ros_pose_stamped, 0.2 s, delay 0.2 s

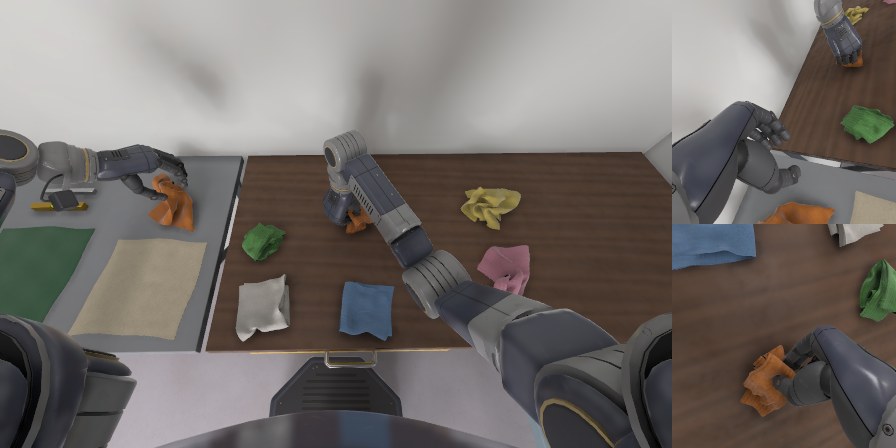R 523 -51 856, 35 -48 -80, -47 66 -59, 5, tips 16 41 123, 16 61 125, 4 60 125, -12 54 122, -27 55 110. L 496 364 1000, 15 -19 -97, -61 76 -24, 36, tips 15 -21 124, 21 -72 125, 4 -72 125, -12 -72 122, -28 -74 109. Base. Head 0 57. Camera 103 2 1470, 54 0 -84, 0 -100 0
right_pose: {position: {x: 0.5232, y: -0.0506, z: 0.8564}, orientation: {x: -0.289, y: 0.905, z: -0.297, w: 0.097}}
right_gripper: {position: 0.0046}
right_thumb: {thumb_x: 0.0160, thumb_y: 0.0407, thumb_z: 0.1229}
right_index: {index_x: 0.0160, index_y: 0.0606, index_z: 0.1252}
right_middle: {middle_x: 0.0042, middle_y: 0.0598, middle_z: 0.1251}
right_ring: {ring_x: -0.0124, ring_y: 0.0539, ring_z: 0.1218}
right_little: {little_x: -0.0273, little_y: 0.0551, little_z: 0.1095}
left_pose: {position: {x: 0.4958, y: 0.3645, z: 1.0000}, orientation: {x: -0.331, y: 0.936, z: -0.114, w: 0.040}}
left_gripper: {position: 0.0357}
left_thumb: {thumb_x: 0.0150, thumb_y: -0.0215, thumb_z: 0.1243}
left_index: {index_x: 0.0207, index_y: -0.0720, index_z: 0.1252}
left_middle: {middle_x: 0.0041, middle_y: -0.0724, middle_z: 0.1254}
left_ring: {ring_x: -0.0122, ring_y: -0.0724, ring_z: 0.1216}
left_little: {little_x: -0.0275, little_y: -0.0744, little_z: 0.1090}
base: {forward: 0.0000, left: 0.0000, turn_left: 0.000}
head: {pan: -0.001, tilt: 1.001}

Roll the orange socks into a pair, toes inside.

right_pose: {position: {x: 0.5236, y: -0.0527, z: 0.8620}, orientation: {x: -0.278, y: 0.868, z: -0.391, w: 0.125}}
right_gripper: {position: 0.0005}
right_thumb: {thumb_x: 0.0200, thumb_y: 0.0737, thumb_z: 0.1038}
right_index: {index_x: 0.0194, index_y: 0.0378, index_z: 0.1159}
right_middle: {middle_x: 0.0048, middle_y: 0.0484, middle_z: 0.1200}
right_ring: {ring_x: -0.0122, ring_y: 0.0537, ring_z: 0.1214}
right_little: {little_x: -0.0272, little_y: 0.0551, little_z: 0.1095}
left_pose: {position: {x: 0.4959, y: 0.3646, z: 0.9999}, orientation: {x: -0.331, y: 0.936, z: -0.114, w: 0.040}}
left_gripper: {position: 0.0356}
left_thumb: {thumb_x: 0.0151, thumb_y: -0.0214, thumb_z: 0.1243}
left_index: {index_x: 0.0214, index_y: -0.0712, index_z: 0.1245}
left_middle: {middle_x: 0.0040, middle_y: -0.0717, middle_z: 0.1248}
left_ring: {ring_x: -0.0123, ring_y: -0.0728, ring_z: 0.1216}
left_little: {little_x: -0.0275, little_y: -0.0742, little_z: 0.1089}
